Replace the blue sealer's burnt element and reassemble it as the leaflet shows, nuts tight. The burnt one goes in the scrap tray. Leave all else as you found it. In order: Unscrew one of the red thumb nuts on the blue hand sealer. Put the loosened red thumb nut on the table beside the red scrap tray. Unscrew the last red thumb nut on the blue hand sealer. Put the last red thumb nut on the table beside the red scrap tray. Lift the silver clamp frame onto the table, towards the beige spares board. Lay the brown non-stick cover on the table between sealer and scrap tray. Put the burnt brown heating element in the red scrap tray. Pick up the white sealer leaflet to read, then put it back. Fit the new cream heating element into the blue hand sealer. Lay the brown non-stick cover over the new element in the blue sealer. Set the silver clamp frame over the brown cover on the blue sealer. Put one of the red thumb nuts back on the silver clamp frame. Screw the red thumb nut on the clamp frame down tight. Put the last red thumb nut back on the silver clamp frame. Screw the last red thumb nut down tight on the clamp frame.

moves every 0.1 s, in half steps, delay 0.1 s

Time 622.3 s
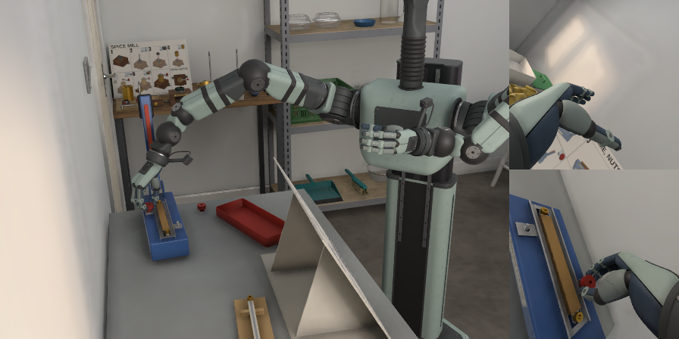C522 R419667610499600501434501425018t513523604i520553605m504553605r491534551e494589645 L555600548403483519517510598081t513510603i518411604m503411605r489410602e655573556

Rm500491496r500501498
hold
Rt499516495i499494498m500493497r500500499
R502498500500504500500t500506498i500498499m500498499r500499501
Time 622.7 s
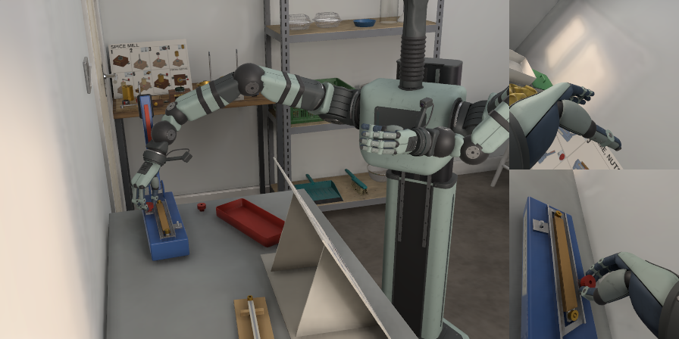C522 R419667610499600500443500418018t514523604i520554605m504553605r491535549e492591648 L555600548403483518517510598081t513510603i518411604m503411605r489410602e655573556

R502496500500508500500t500499500i500501500m500501500
R502496500502518500500
R502498500502534500500i500501500m500501500
R502498500500556502500t501500500i500501500m500501500
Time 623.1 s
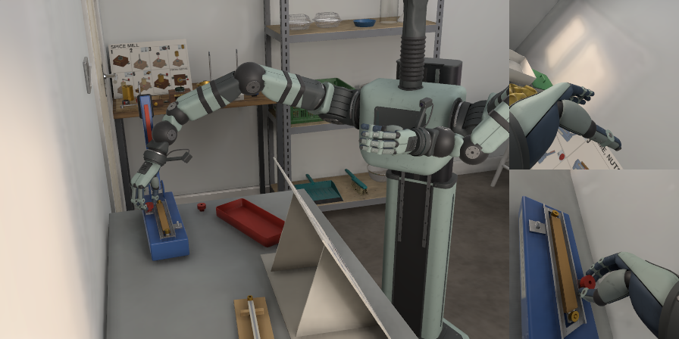C522 R419667610499600501438500422022t514520605i520555605m504554605r491534550e493590646 L555600548403483518517510598081t513510603i518411604m503411605r489410602e655573556

R504498501500572502500t501498500i500503500m500503500
R504496501500576502500t500496499i500505500m500506500r500500502
R502498501500576500500m501505500r500500504e538498446
R502498501500576500500t499499500i500503500m501504500r500500504
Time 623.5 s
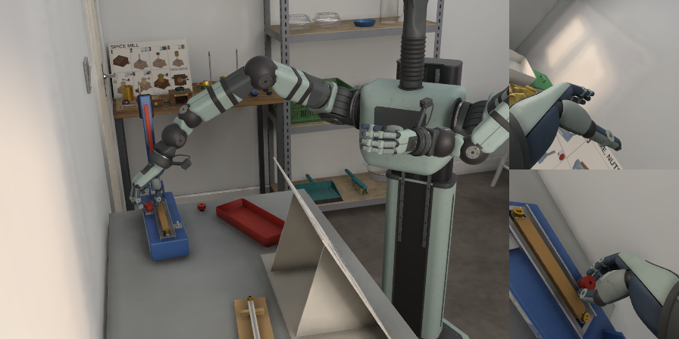C522 R419667610499600501409499458027t514518604i520558605m504557605r491534550e501584637 L555600548403483518517510598081t513510603i518411604m503411605r489410602e655573556

R503500503500578502500r500500503
R503498503500580502500r500500502
R502498501500580502500
R502498501500570500500
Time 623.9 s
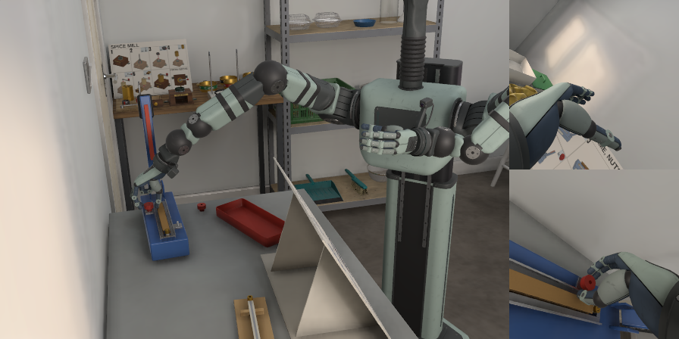C522 R420667610499600500401499514031t513517604i520561605m505561605r491533554e507587627 L555600548403483518517510598081t513510603i518411604m503411605r489410602e655573556

R502500501500556500500
R501500504500534502500
R502500501
hold
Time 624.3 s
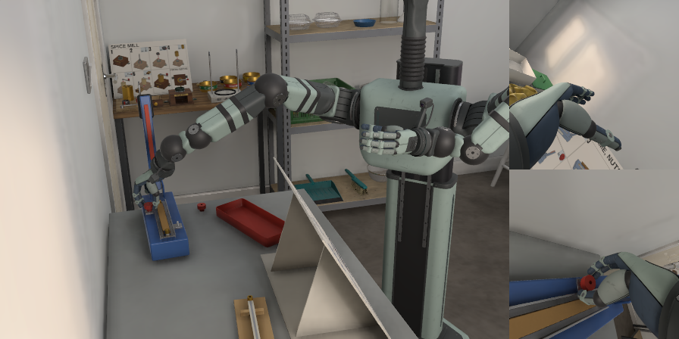C522 R420667610499600500415499552031t513517604i520561605m505561605r491533555e506594623 L555600548403483518517510598081t513510603i518411604m503411605r489410602e655573556

hold
R502498501501498498500t499502500m500499500
R500498502t499505500i500496500m500496500
R500498502500496500500t500505500
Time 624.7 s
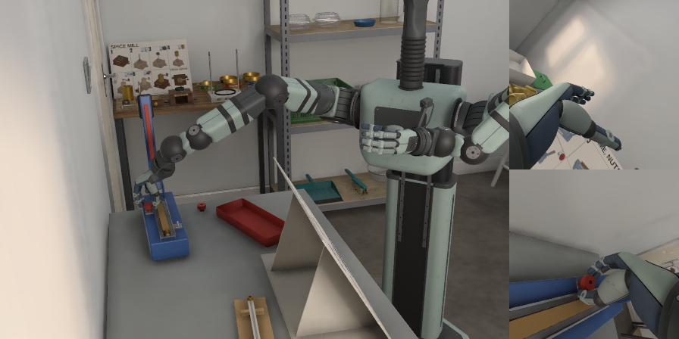C522 R420667610499600501415499553031t513517604i520561605m505561605r491533555e506594623 L555600548403483518517510598081t513510603i518411604m503411605r489410602e655573556

R502498501499492502500t500505500m500496500
R502496501500482500500t500499500i500497500m500496500
R502498501500466500500t500501500i500499501m500498501
R500498502500442500500t501507498i499499500m500499499
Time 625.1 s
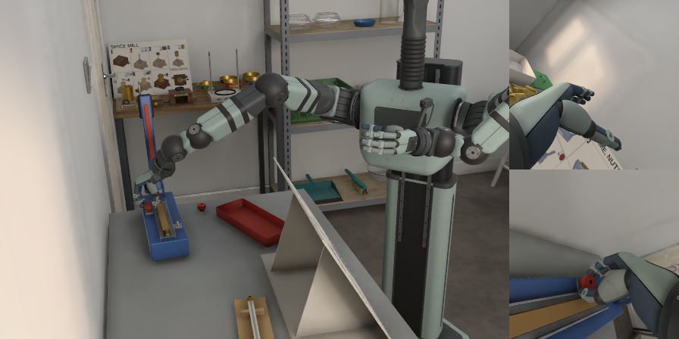C522 R420667610499600501412499547023t513521605i520556605m505556605r491533555e507593624 L555600548403483518517510598081t513510603i518411604m503411605r489410602e655573556

R500498502500420498500t501516496i499495499m500495498r500501498
R500496502500412498500t502519494i499493497m500493496r500500497
R500496502498410500500t501520494i499492498m500492497
R500496500498412500500t501520493i499492497r500500498e466498547
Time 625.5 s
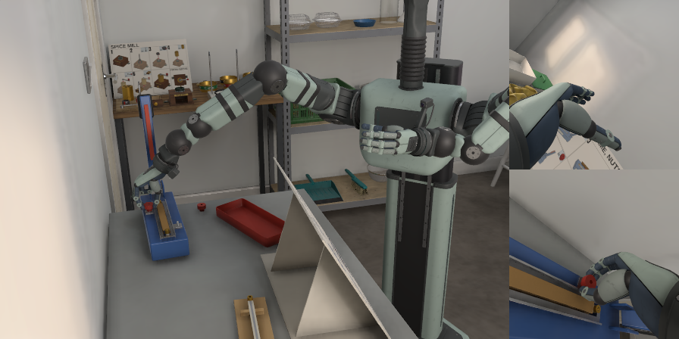C522 R420667610500600501400500497019t514524604i520555605m505555605r491534553e506585630 L555600548403483518517510598081t513510603i518411604m503411605r489410602e655573556

R500496500498412500500t500521493i499491498m500491497r500500498
R500496498500408500500r500500498
R500496498500408500500r500500498
R500496500498438500500
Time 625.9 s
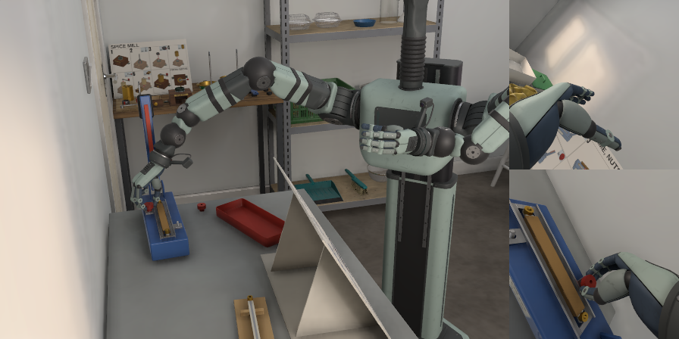C522 R420667610499600501422500437018t514524604i520554605m505554604r491534551e498587641 L555600548403483518517510598081t513510603i518411604m503411605r489410602e655573556

Rr500501498
R501496498500496500500
hold
hold
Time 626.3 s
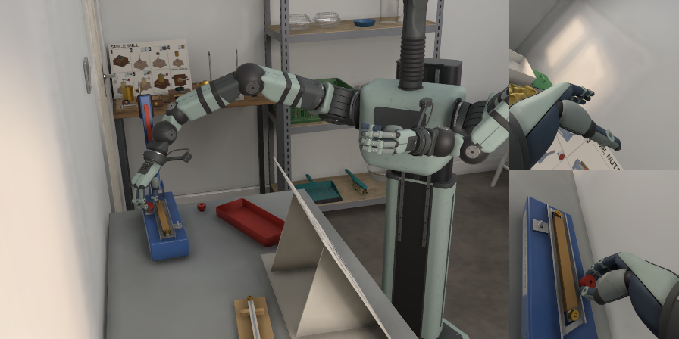C522 R420667610499600501442500418018t514523604i520554605m505554605r491535548e493591647 L555600548403483518517510598081t513510603i518411604m503411605r489410602e655573556

Rt500517495i499494498m500494498r500501499
R500496500500506500500t500506498i500498499m500498499r500501500
R500496498500520500500t500499500i500501500m500501500r500500501
R500496500500534500500r500499501
R502496500500556500500i500501500m500501500r500499500
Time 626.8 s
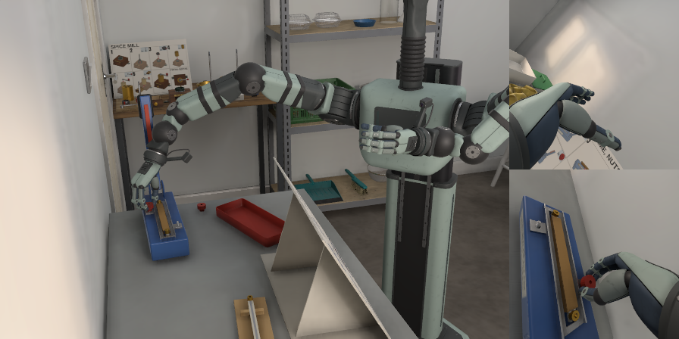C522 R419667610499600501438500422020t514521604i520554605m505555605r491535548e493590646 L555600548403483518517510598081t513510603i518411604m503411605r489410602e655573556

R502498501500572502500t500501500i500501500m500502500
R504498499500578502500t501499500i500503500m500503500
R504496499500576502500t501496499i500505500m500505500r500500502
R502498501502578500500i500505500r500499505
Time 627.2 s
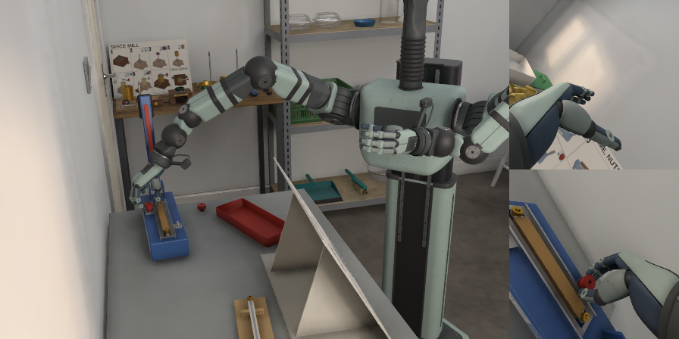C522 R419667610499600500409499458024t513520605i520556605m505557605r491534548e501584637 L555600548403483518517510598081t513510603i518411604m503411605r489410602e655573556

R501500504502578500500t499498500
R503500503500580502500r500500504
R502498501500580502500r500500503
R502498501500570502500
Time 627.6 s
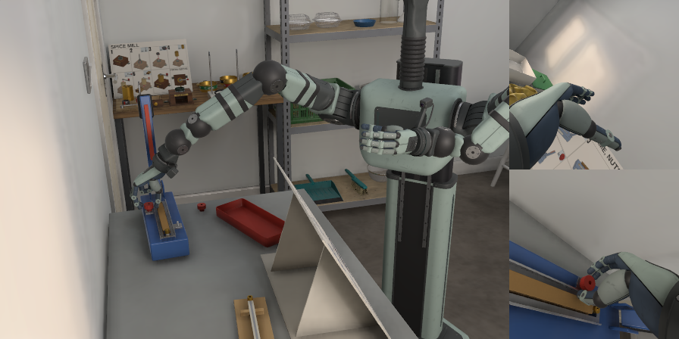C522 R420667610499600500401499514032t513517604i520561605m505561605r491534553e506587628 L555600548403483518517510598081t513510603i518411604m503411605r489410602e655573556

R502498501500556502500
R502498501500532500500
R502498501500512500500
R503498503
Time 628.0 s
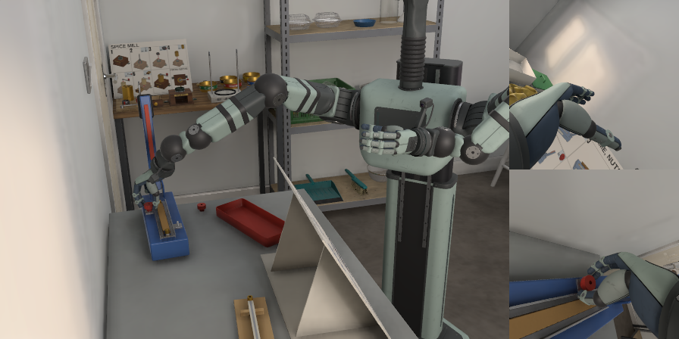C522 R420667609499600500415499552032t513517605i520561605m505561605r491534555e506594624 L555600548403483518517509598081t513510603i518411604m503411605r489410602e655573556

hold
Rt500502500i500499500m500499500
Rt500506500i500496500m500496500
R500500502500498500500
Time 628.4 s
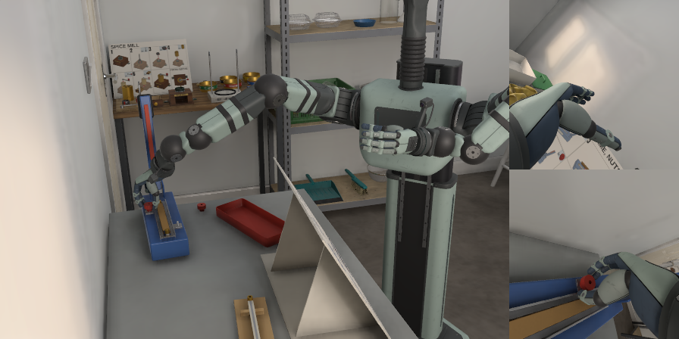C522 R420667610499600500415499553030t513518605i520561605m505560605r491534555e506594623 L555600548403483518517510598081t513510603i518411604m503411605r489410602e655573556

R500498502500496500500t500505500i500496500m500496500
R503498503500492500500t500499500i500496501m500496501
R503498503500482500500t500504499i499500500m501500500
R502498501500466500500t501512497i499497499m500497499r500501498
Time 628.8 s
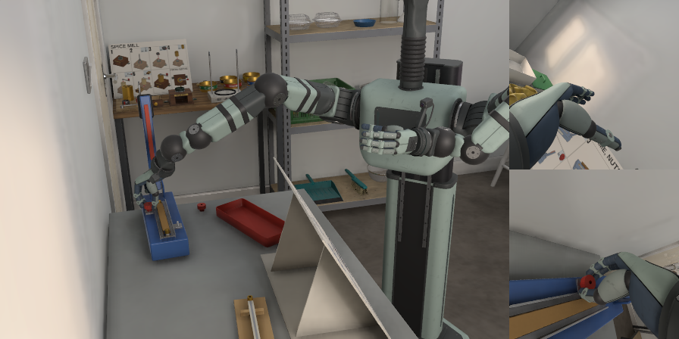C522 R420667610499600501413499549023t513521605i520556606m505556605r491534555e506593624 L555600548403483518517510598081t513510603i518411604m503411605r489410602e655573556

R500498500500442500500t501520493i499493497m500493496r500500497e503472514
R500498502500420500500t501522493i499491497m499491496
R500496502500412498500i499490497m499490496r500500498
R500496502500410498500t501521493r500500498
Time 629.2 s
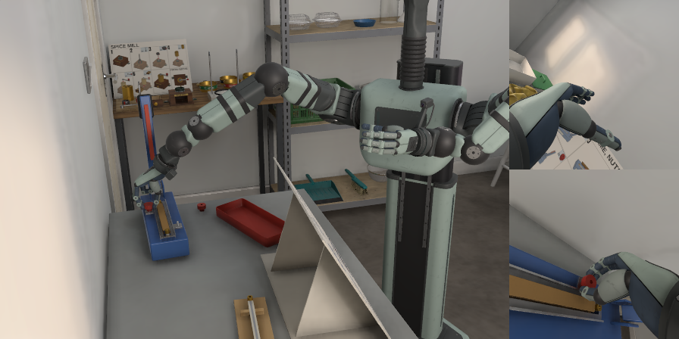C522 R420667610499600501400499505019t514524604i520555605m505555604r491534552e507587627 L555600548403483518517510598081t513510603i518411604m503411605r489410602e655573556

R498496500498412500500r500500498
R500496500498412500500r500500498
R500496500498406500500
R500496498500408500500i499492498r500501498
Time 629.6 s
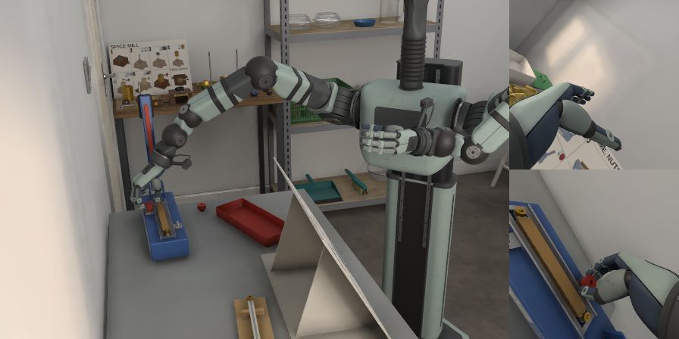C522 R420667610499600501417500444018t514524604i520554605m504555604r491534550e500585638 L555600548403483518517510598081t513510603i518411604m503411605r489410602e655573556

R498496500500438500500
Rt499522492m501492497r500501498
hold
hold
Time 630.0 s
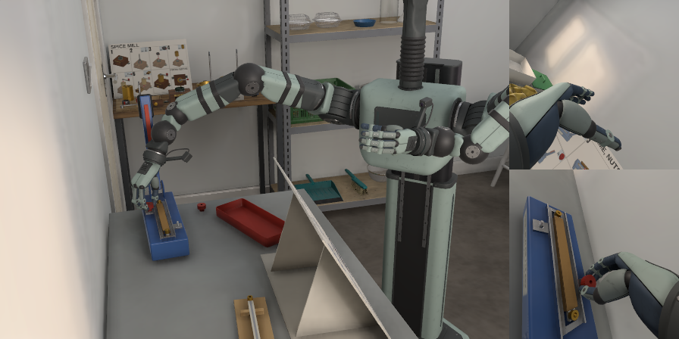C522 R420667610499600501442501418018t515523604i520554605m505554604r491535548e492591647 L555600548403483518517510598081t513510603i518411604m503411605r489410602e655573556

R502498500
hold
hold
hold
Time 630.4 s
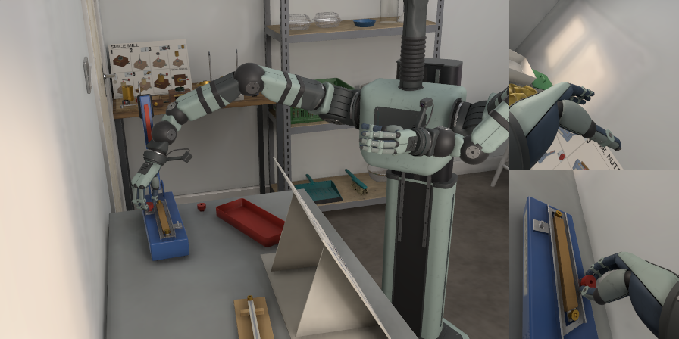C522 R420667610499600501442500418018t514524604i521554605m506555605r491535547e493591647 L555600548403483518517510598081t513510603i518411604m503411605r489410602e655573556

R502498501
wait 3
R502498500t498520493r500501499
R500498500500502500500t499510497i499496499m500496498r500501500
R500496498500506500500t501500500i500501500m500500501r500499500
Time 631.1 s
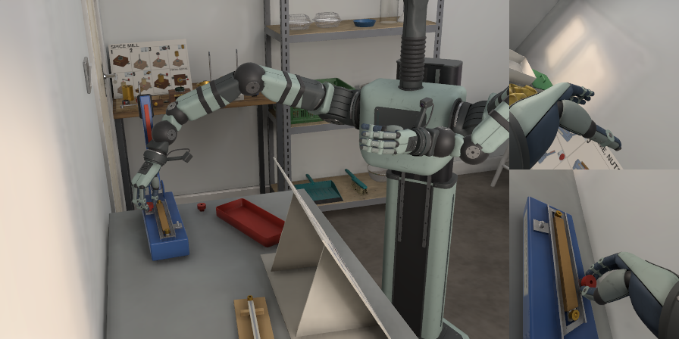C522 R420667610499600501442500419018t513524604i521554605m506555605r491536547e493591647 L555600548403483518517510598081t513510603i518411604m503411605r489410602e655573556

R500496498500518500500t501500500m500501500r500499501
R500498500498532500500t500501500i500501500
R502498500500554502500t500501500i500501500m500501500
R504496499500572502500t500500499i500502500m500502500
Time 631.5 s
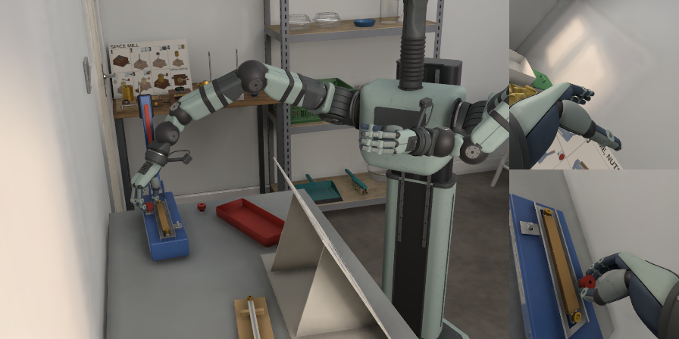C522 R419667610500600500429500430022t514521605i521555605m506556605r491535548e495589645 L555600548403483518517510598081t513510603i518411604m503411605r489410602e655573556

R504496499500578502500t500496499i500505500m500505500
R502498501500576502500r500499504
R502498501500576500500t500497500r500499505
R503498503500578500500t499499500i499502500r500499505
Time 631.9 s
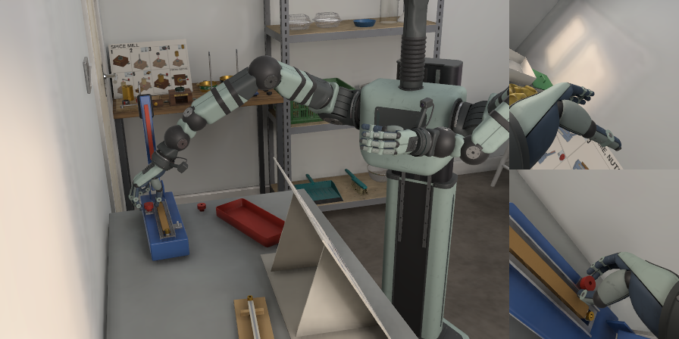C522 R419667610499600501403499478030t513517604i521560605m506561605r491534550e503584634 L555600548403483518517509598081t513510603i518411604m503411605r489410602e655573556

R503500503502580501500r500500504
R502500501502578501500t500501500
R502498501500570502500
R502498501500556502500r500500501
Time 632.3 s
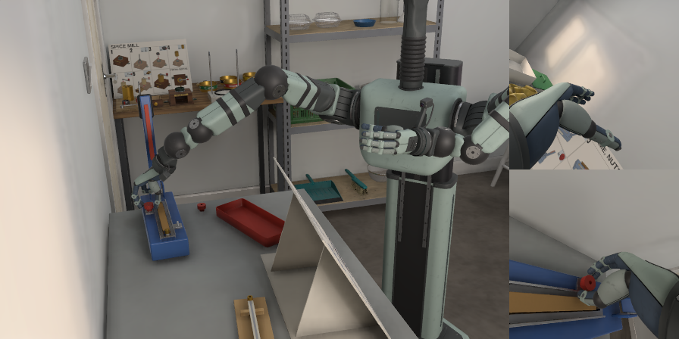C522 R420667610499600501406499534032t513517604i520561605m506561605r491534555e507589626 L555600548403483518517510598081t513510603i518411604m503411605r489410602e655573556

R502498501500534500500
hold
R503498503
hold
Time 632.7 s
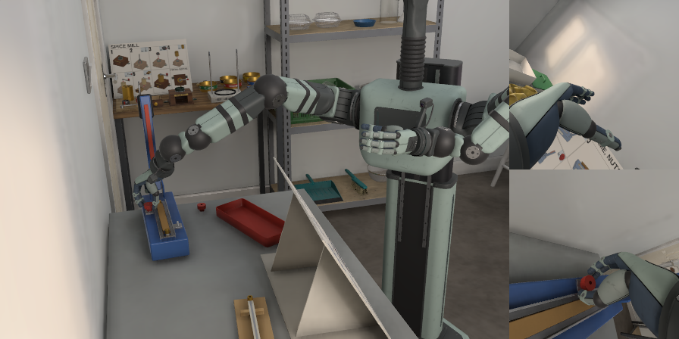C522 R420667610499600501415499553031t513517604i520561605m506561605r491534555e506594624 L555600548403483518517510598081t513510603i518411604m503411605r489410602e655573556

Rt500501500i500499500m500499500
R500498502500498500500t500504500i500496500m500496500
hold
R502498501500496500500t500503500i500496500m500496500
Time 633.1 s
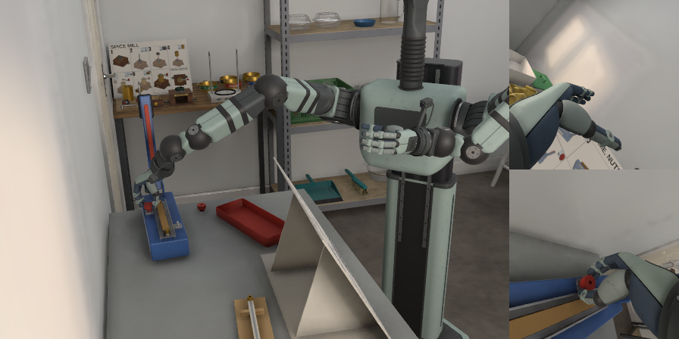C522 R420667610499600501415499552027t513519604i520559605m506559605r491534555e506594624 L555600548403483518517510598081t513510603i518411604m503411605r489410602e655573556

R502498501500492500500t500498500i500496500m500496500
R502498501500482500500t499500500i500501500m499500500
R502498501500466500500t500507499i500498499m500498499r500500499
R502498501500442500500t501517496i499494498m500494497r500500497
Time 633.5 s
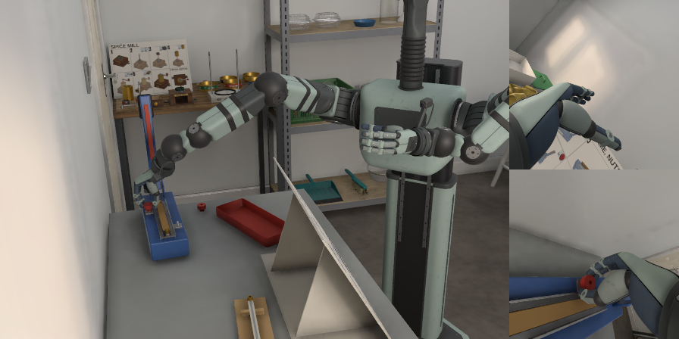C522 R420667610499600501410499544024t513520604i520557605m505556605r491534555e506593624 L555600548403483518517510598081t513510603i518411604m503411605r489410602e655573556

R502498501500420500500t502522493i499490497m500490496
R500498502498412500500r500500498e486472536
R500496500498410499500i499491498m499490497r500500498
R500496500500412498500r500500498
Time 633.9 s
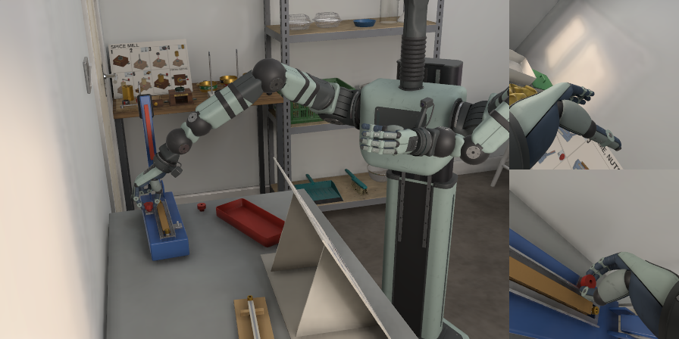C522 R420667610499600501401499488018t514524604i520555604m505554604r491534552e506585630 L555600548403483518517510598081t513510603i518411604m503411605r489410602e655573556

R500498498500412500500r500500498
R500498498498408500500t501520493r500500498
R501498498498410499500
R500498500500440498500t500521493m500492497r500501498
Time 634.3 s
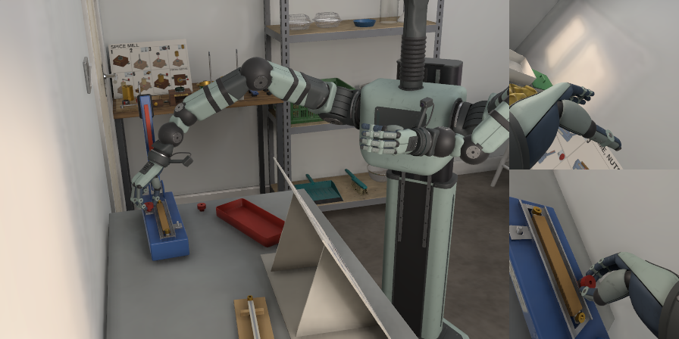C522 R420667610499600501428500430018t514523604i520554605m504553604r491534550e497586642 L555600548403483519517510598081t513510603i518411604m503411605r489410602e655573556

R502498500500476500500
hold
Rr500501499
Rt500516495i499494498m500494497
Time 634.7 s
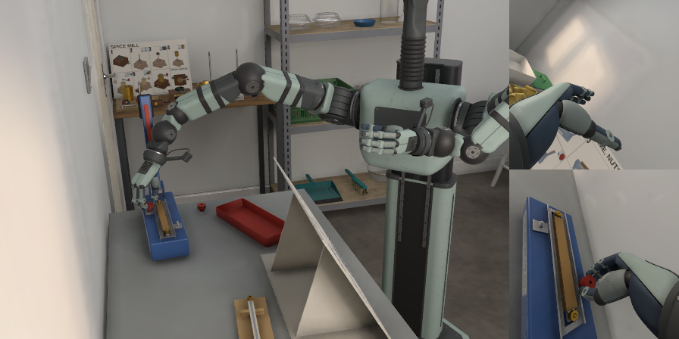C522 R420667610499600501442500418018t513523604i520554605m504553605r491535548e492591648 L555600548403483518517510598081t513510603i518411604m503411605r489410602e655573556

R500498500500502500500t500506499i500498500m500498500
R502498500500506500500t501500500i500501500m500501500r500499501
R502498500500520500500t500499500
R502498500500534500500i500501500
R502498500500556500500t500500499i500501500m500501500
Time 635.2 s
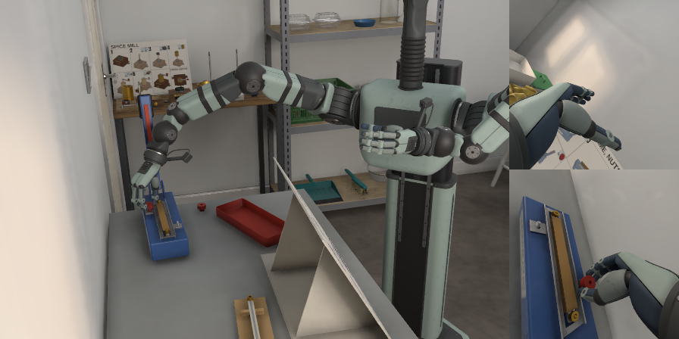C522 R419667610499600500438500422021t514520605i520555605m504554605r491535548e494590646 L555600548403483518517510598081t513510603i518411604m503411605r489410602e655573556

R502498501500572500500t501498500i500503500m500503500
R504496501500578500500t501497500i500505500m500506500r500500502
R504496501502576501500t500497500m501505500r500499504
R502498501502576501500t499499500i500503500r500499505
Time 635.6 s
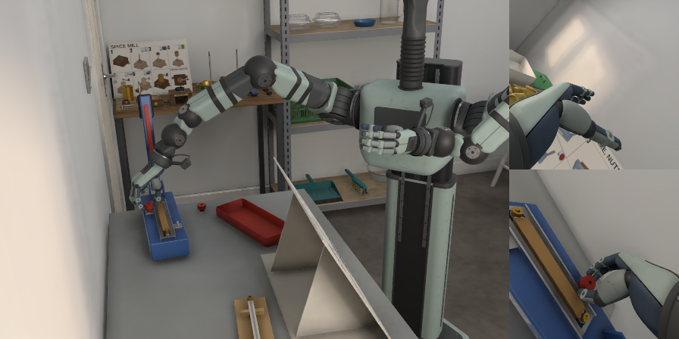C522 R419667610499600500409500458027t514518604i520558605m504557605r491535549e501584637 L555600548403483518517510598081t513510603i518411604m503411605r489410602e655573556

R502500501500578500500m501502500r500500504
R501500504500580502500r500500503
R503498503500580502500
R502498501500570502500i500501500
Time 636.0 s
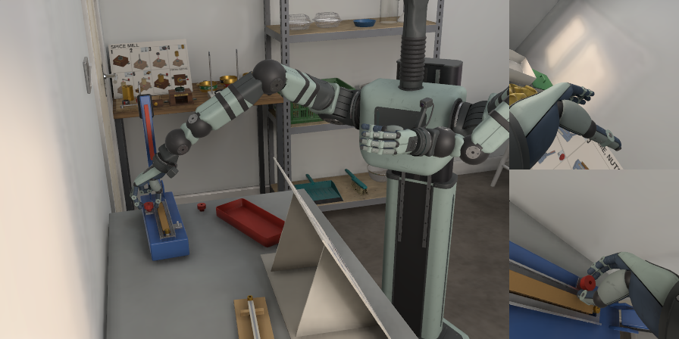C522 R419667610499600500401499514031t513517604i520561605m505561605r491534554e506586628 L555600548403483518517510598081t513510603i518411604m503411605r489410602e655573556

R502498501500556500500
R502500501500532500500
hold
hold
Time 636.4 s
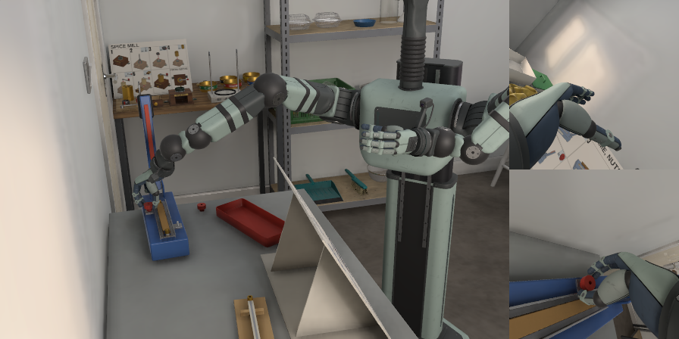C522 R420667610499600500415499552032t513517604i520561605m505561605r491534555e506594624 L555600548403483518517510598081t513510603i518411604m503411605r489410602e655573556

hold
Rt500502500i500499500m500499500
Rt500505500i500496500m500496500
R502498501500496500500
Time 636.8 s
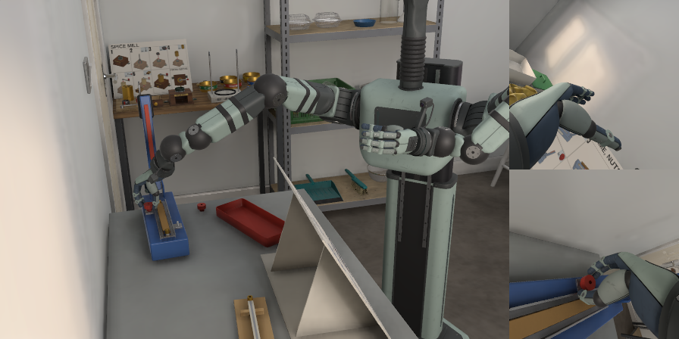C522 R420667610499600500415499552030t513518604i520561605m505561605r491534555e506594624 L555600548403483518517510598081t513510603i518411604m503411605r489410602e655573556

R502498501500492500500t500504500i500496500m500496500
R502498501500482500500t500499500i500496500m500496500
R500498502500466500500i500496500
R500498502500442500500t500505499i500499500m500499500e504470516
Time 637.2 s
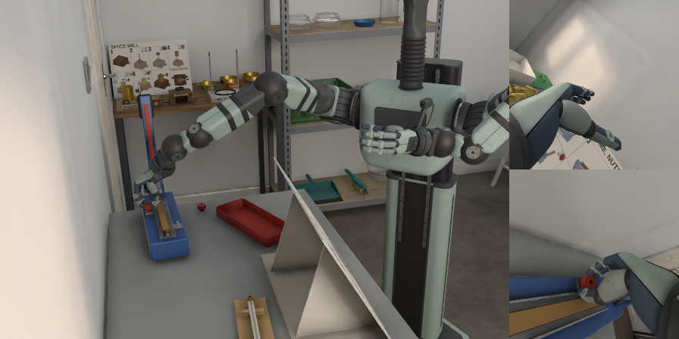C522 R420667610499600501410499544023t513520604i520556605m505556605r491534555e506592624 L555600548403483518517510598081t513510603i518411604m503411605r489410602e655573556

R502498501500420500500t500515497i499497499m500496499r500500498
R502496501500412500500t501522493i499493497m499493496
R500496502500410498500t501521493i499491497m499491496r500500497
R500496500500412498500t501521493i499489497m500489496
